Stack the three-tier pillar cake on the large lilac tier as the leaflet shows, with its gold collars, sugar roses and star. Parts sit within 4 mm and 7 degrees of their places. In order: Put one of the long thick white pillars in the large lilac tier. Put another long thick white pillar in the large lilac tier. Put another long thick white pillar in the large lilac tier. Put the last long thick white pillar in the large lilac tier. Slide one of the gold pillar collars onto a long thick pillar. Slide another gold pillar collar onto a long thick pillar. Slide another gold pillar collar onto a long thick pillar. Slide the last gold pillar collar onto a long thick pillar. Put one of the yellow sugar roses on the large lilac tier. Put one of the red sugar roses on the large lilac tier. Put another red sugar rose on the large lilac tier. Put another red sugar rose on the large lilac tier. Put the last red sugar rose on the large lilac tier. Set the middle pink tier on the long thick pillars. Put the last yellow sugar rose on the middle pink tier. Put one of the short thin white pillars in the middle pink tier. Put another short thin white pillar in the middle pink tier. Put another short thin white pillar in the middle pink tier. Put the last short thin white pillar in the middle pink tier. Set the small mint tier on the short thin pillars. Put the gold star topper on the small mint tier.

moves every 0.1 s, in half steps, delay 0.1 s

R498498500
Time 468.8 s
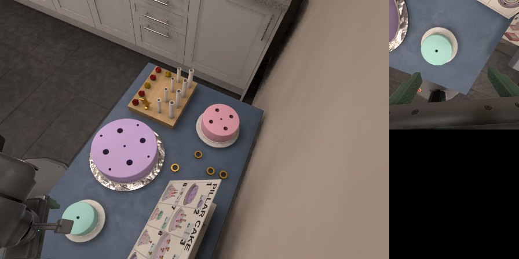C561 R432662259500600500510500400110e372540293

B501502500
B504507500
B509513500
B513520500
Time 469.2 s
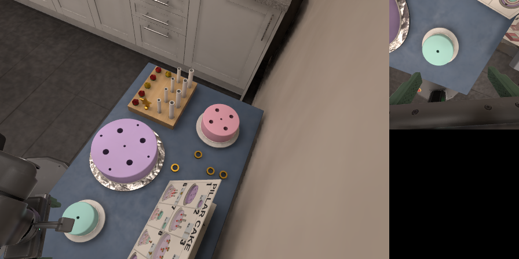C561 R432661261500600500510500400110e373540294

R501500504 B517526500
B521532500
B524538500
B527543500
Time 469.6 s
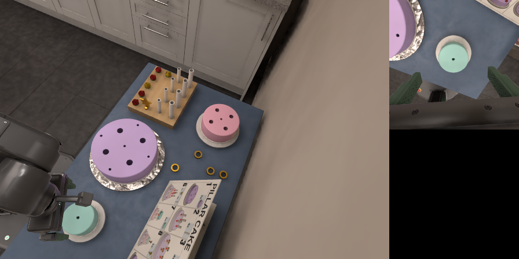C561 R439662274500600500510500400110e379540306

B530547500
B533551500
B534554500
B536556501
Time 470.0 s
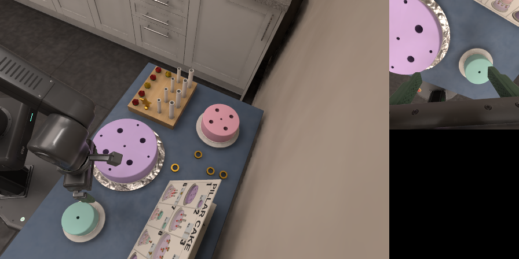C561 R451662297500600500510500400110e390540327

B537558501
B538559500
B538559500
B538559500
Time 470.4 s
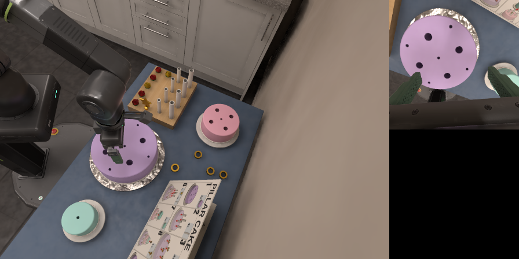C561 R465662324500600500510500401110e403540354

B537557500
B535555500
B533552500
B531549500
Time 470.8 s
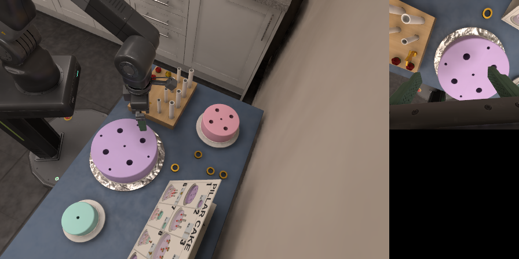C561 R478662350500600500510500401110e417540381

B529545500
B526540500
B522535500
B518529501
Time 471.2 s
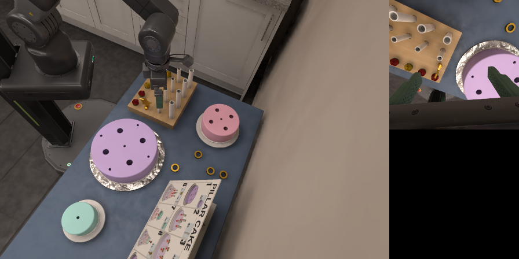C561 R488662371500600500510500401110e428540402

B515523501
B511516500
B506510499
hold
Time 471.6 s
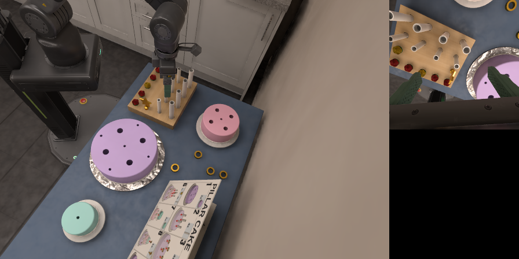C561 R493662381500600500510500401110e433540414

hold
hold
hold
hold
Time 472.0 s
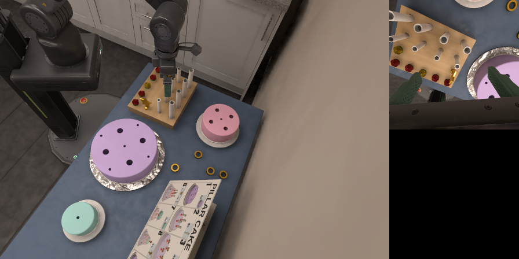C561 R493662381500600500510500401110e434540414

hold
R498500500500500500483
R503512493
R509528486500500500460
R515552476500500500460
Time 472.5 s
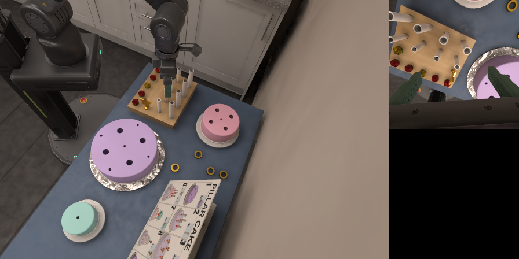C561 R494663380500600500510500401110e435541414

R519566469500500498460
R518556471500500498460
R510536481500500500464
R503516493
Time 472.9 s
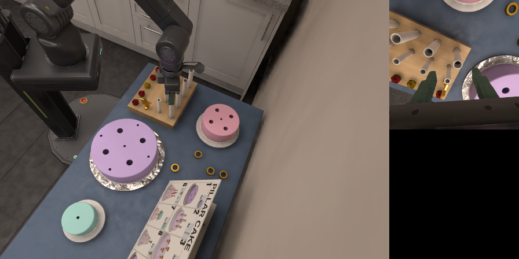C561 R498675374500600500510500401048e446548408

hold
R498498500
hold
hold
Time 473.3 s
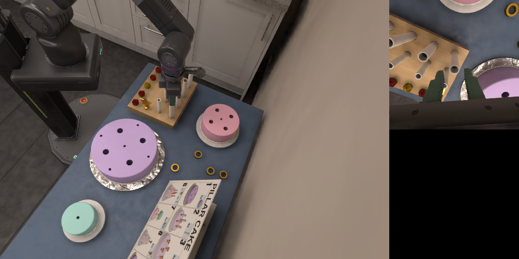C561 R498677373500600500510500401033e448549407

hold
R497498503
R497496503
R497496503
hold
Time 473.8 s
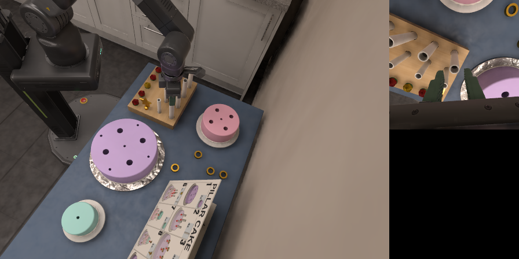C561 R498677373500600500510500401033e447549407

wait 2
R498510500
R500524498
R500538498
R498546500
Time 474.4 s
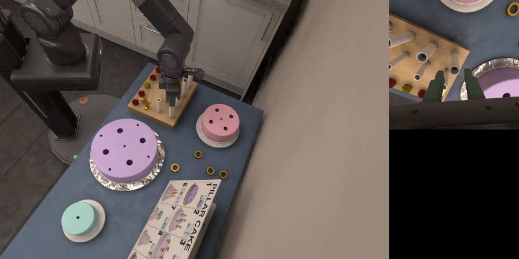C561 R498680373500600500510500401033e449550407

R497540503
R499526502
hold
R498502500
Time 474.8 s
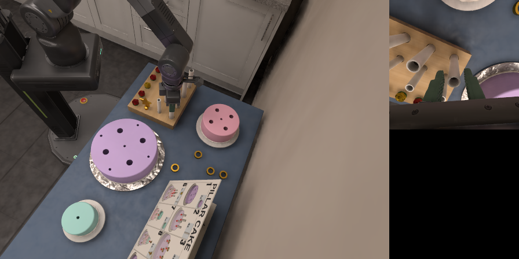C561 R498688373500600500510500401033e455554405

R498498500500500498477
hold
hold
hold
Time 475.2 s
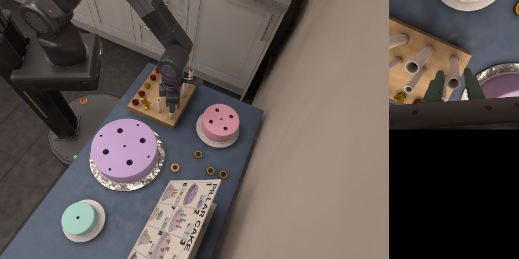C561 R498689373500600500510500401033e455555405

hold
hold
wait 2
R499484502
R496466501
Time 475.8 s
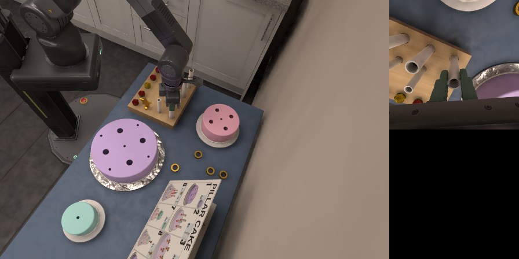C561 R498688373500600500510500401018e455555405

R496438499
R493418497
R480410486
R463416472
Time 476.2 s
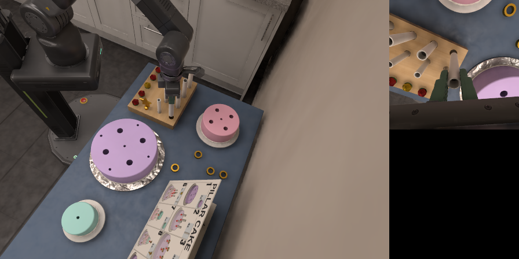C561 R497674372501600500510500401018e446548407

R447434457
R433458444
R424478438
R421488436
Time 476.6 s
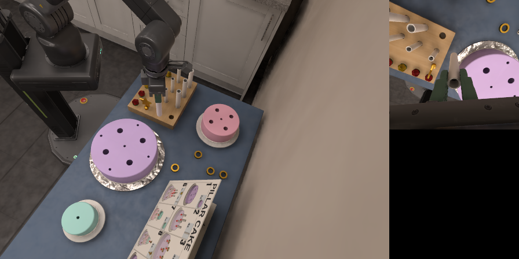C561 R485662361501600501510501401018e433542406

R423490434
R423492434
R421492434
R421492436
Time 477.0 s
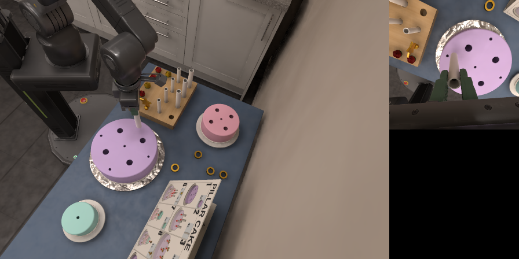C561 R468660347501600501510501401018e425540401

R421492436
R423494436
R428502439
R436510445
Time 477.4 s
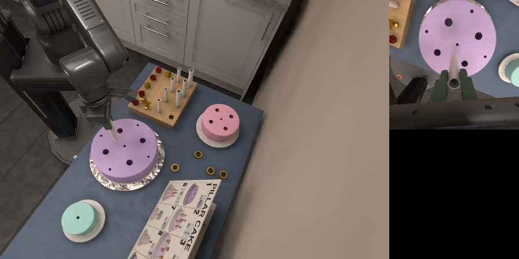C561 R451659332501600501510501401018e419539395

R459520466
R483524488
R496518499
R500506502
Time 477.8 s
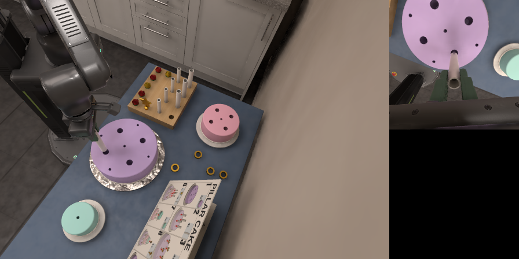C561 R443663326500600500510500401018e418541389

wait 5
R500500502
hold
R500498502
R500498502
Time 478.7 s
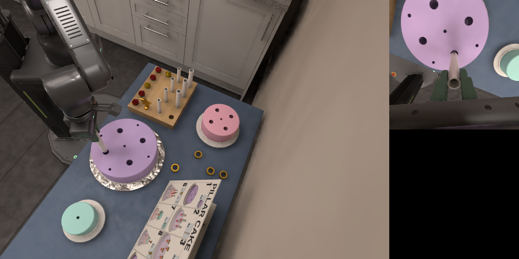C561 R444664326500600500510500401018e418542389

hold
R500504502
R500514502
R500530502
R500546500
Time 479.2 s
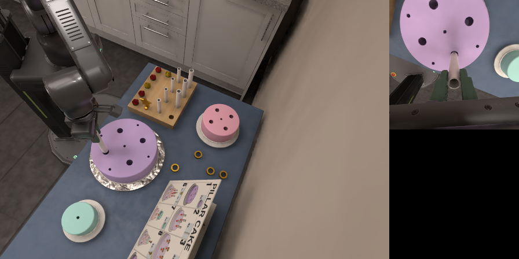C561 R444666326500600500510500401018e419542388

R500554500
R500556502
R500552502
R499550502
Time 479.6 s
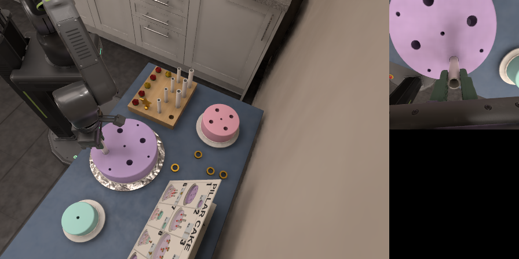C561 R444678326500600500510500401018e424546381

R499542502
R500530502
R500516502
hold
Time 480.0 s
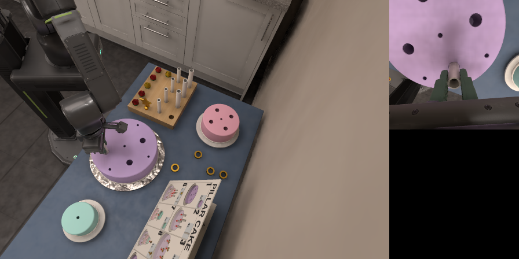C561 R444686326500600500510500401018e428551376

hold
hold
R498500500500500500515
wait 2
R500498502
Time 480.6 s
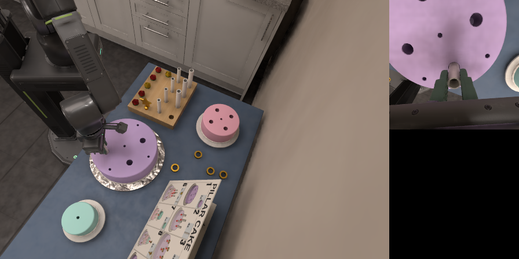C561 R444687326501600500510500401027e428551375

hold
hold
hold
R499484502
R499466502
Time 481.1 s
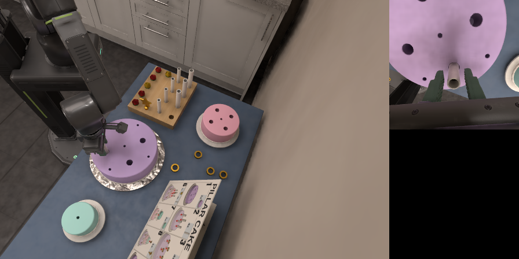C561 R444686326500600500510500401033e428551375

R500438502
R506420507
R528436530
R552464556
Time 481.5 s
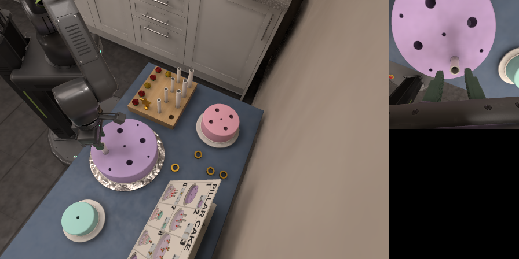C561 R445672327501600500510500401033e423545383

R566484571
R571494576
R571498576500500500500
R571498576
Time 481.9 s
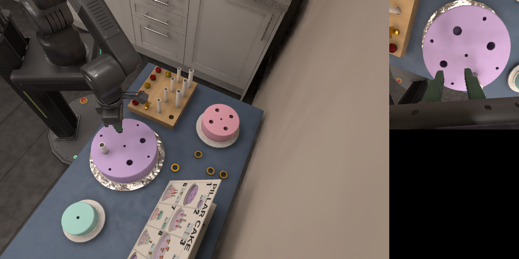C561 R460669342500600500510500401033e426542393

R571496574
R571496574
R571496576
R571498576
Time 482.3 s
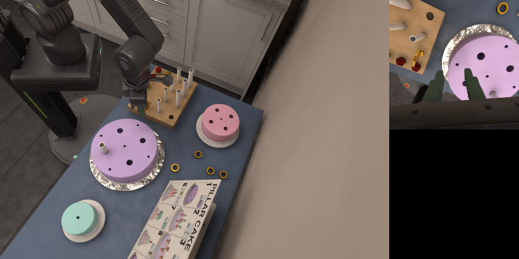C561 R476669358500600500510500401033e431542402

R571498574
R571498574
R571496576
R569500574
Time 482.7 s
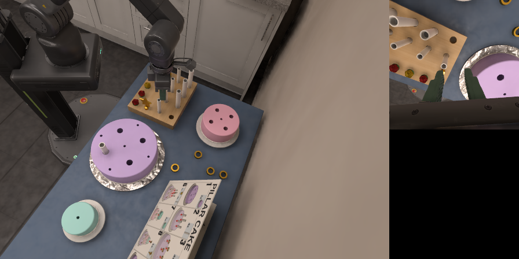C561 R492669374500600500510500401033e438543409

R560516562
R544534547
R523538527
R508532508
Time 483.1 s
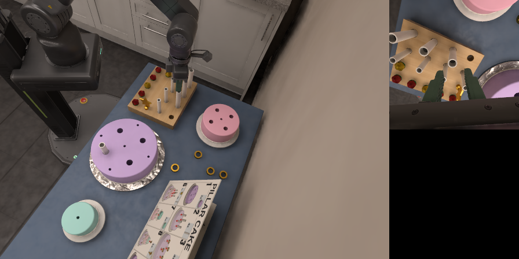C561 R504673387500600500510500401033e446547415

R498518500
hold
hold
hold
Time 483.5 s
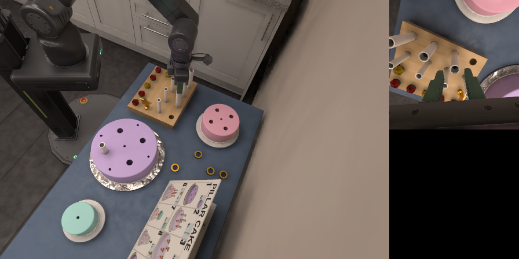C561 R504677387500600500510500401033e449549415

hold
hold
hold
R496498499
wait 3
R498510500
R500524500
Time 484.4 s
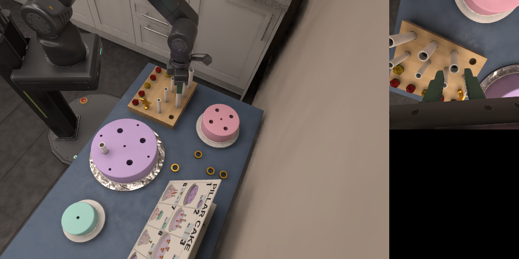C561 R504677387500600500510500401033e449549415

R500540500
R498546500
R498540500
R498526500
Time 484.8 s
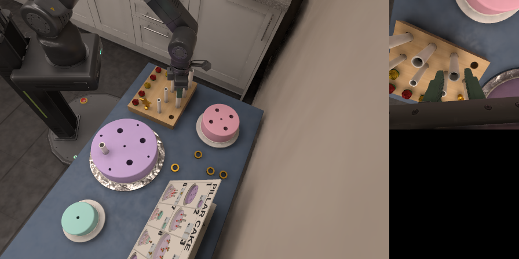C561 R504685387500600500510500401033e455553414

R496512501
hold
hold
R500498500500500500477
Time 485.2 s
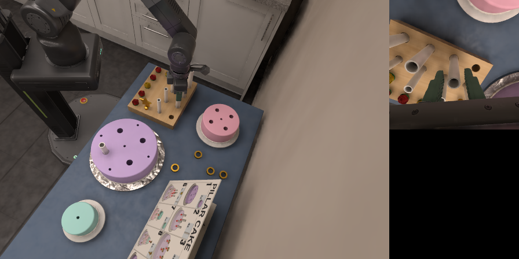C561 R504689387500600500510500401033e457555413

hold
hold
hold
hold
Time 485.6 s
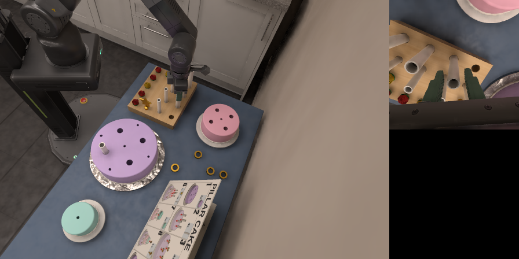C561 R504689386500600500510500401025e457555413

hold
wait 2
R499482502
R499462502
R496434501
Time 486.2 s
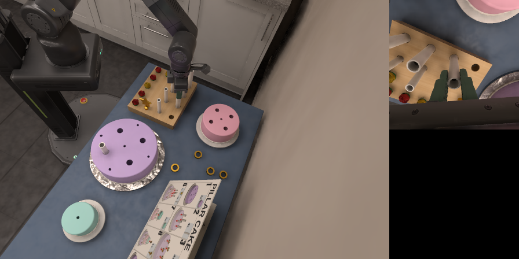C561 R504686387500600500510500401018e456554413

R492416492
R477426462
R461452431
R451470415
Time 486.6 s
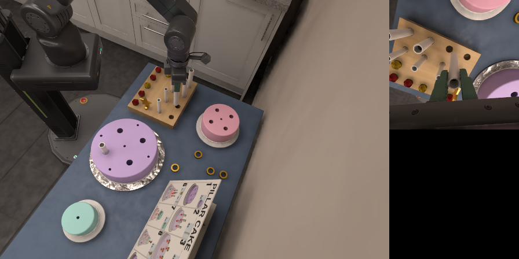C561 R501671381500600500510500401018e445547413

R448478410
R446480410
R446480410
R446480410
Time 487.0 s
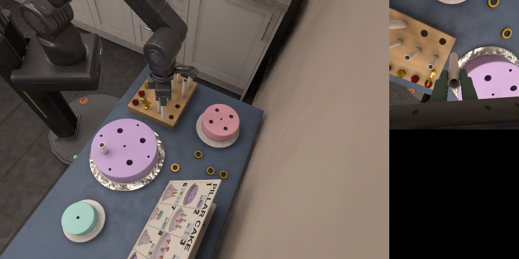C561 R490666361500600501510501401018e438544405

R445482408
R447482408
R448482410
R448480411
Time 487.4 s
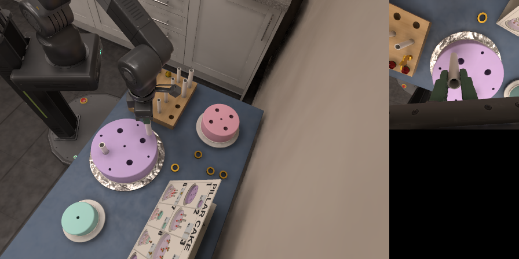C561 R478662340500600501510501401018e433544396

R446482412
R449488415
R455496424
R473514455
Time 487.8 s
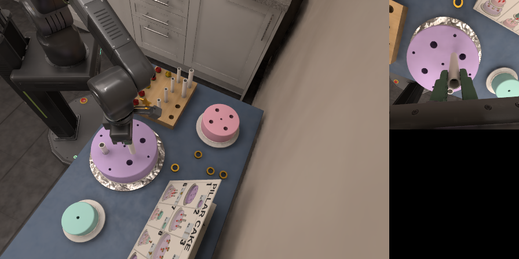C561 R467659321500600501510501401018e429546387

R490526486
R498520500
hold
hold
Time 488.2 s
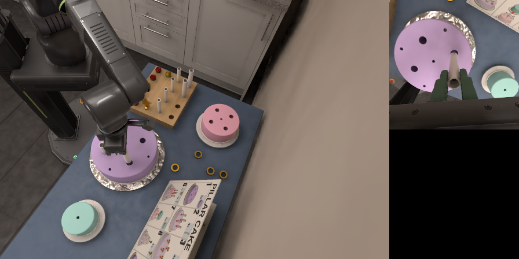C561 R465663317500600500510500401018e430549382

hold
hold
R501498504
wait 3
R500510500
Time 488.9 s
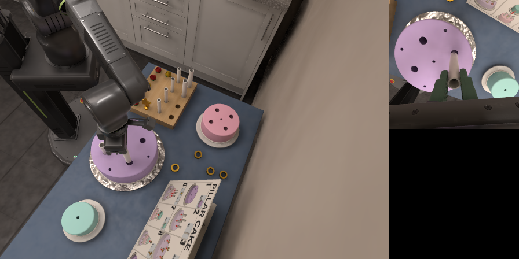C561 R465663317500600500510500401018e430549382

R502522500
R500538500
R500550502
R500554502
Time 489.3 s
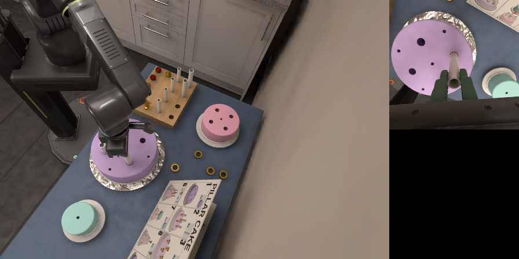C561 R465668317500600500510500401018e432551380

R499554502
R499552502
R499548502
R499536502
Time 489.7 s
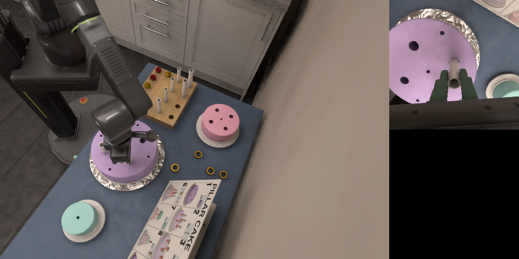C561 R466681317500600500510500401018e436556375

R499522502
R499510502
hold
hold
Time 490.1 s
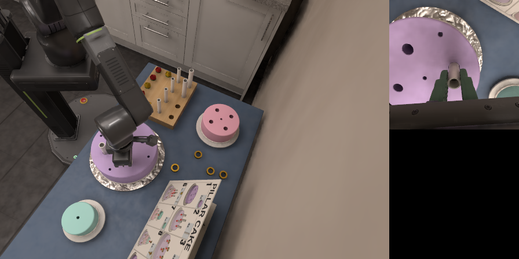C561 R466687317500600500510500401018e439559372

R498498500500500500515
hold
hold
hold
hold
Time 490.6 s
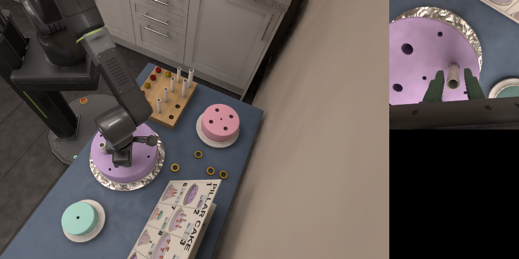C561 R465687317500600500510500401033e438559372

hold
hold
hold
hold
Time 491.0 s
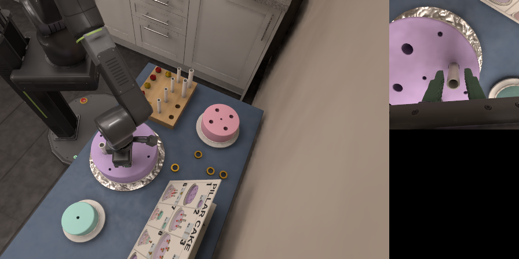C561 R465687317500600500510500401033e438559372

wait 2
R499482502
R499460502
R500430502
R502412508
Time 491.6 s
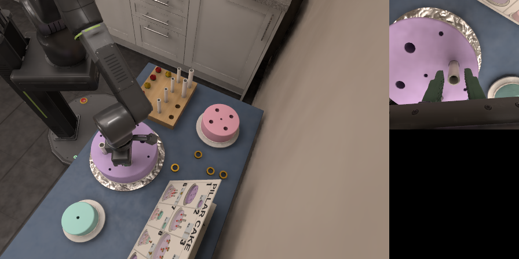C561 R465683317500600500510500401033e437556374

R517424537
R534454568
R545482588
R549498595
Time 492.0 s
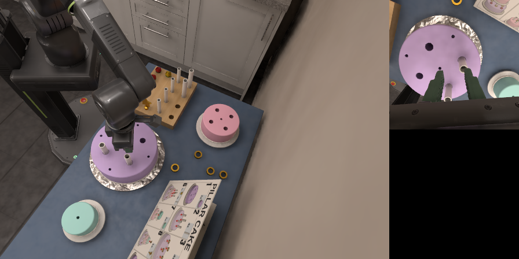C561 R469668324500600500510500401033e433549385

R550504599
R550506599
R552506599
R550506599
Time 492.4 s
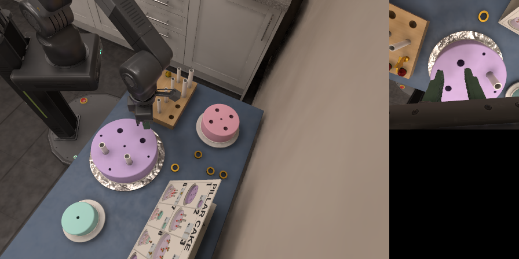C561 R481668346500600500510500401033e436546396

R550506599
R550504597
R550504597
R550506599
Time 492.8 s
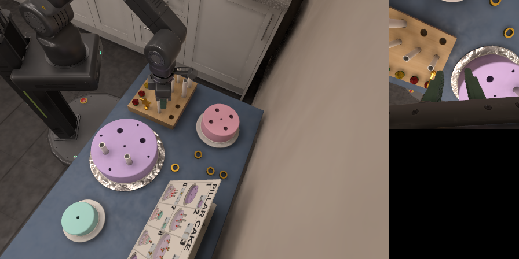C561 R492670367500600500510500401033e440545406

R550506599
R550506597
R547508596
R543512586
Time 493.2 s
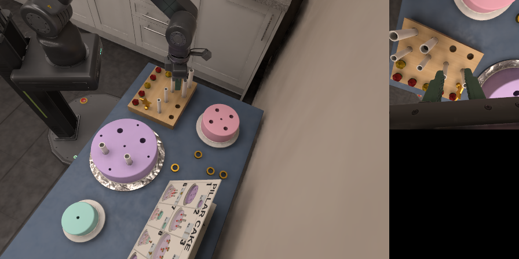C561 R504671389500600500510500401033e445546416

R527522553
R508530519
R500520502
hold
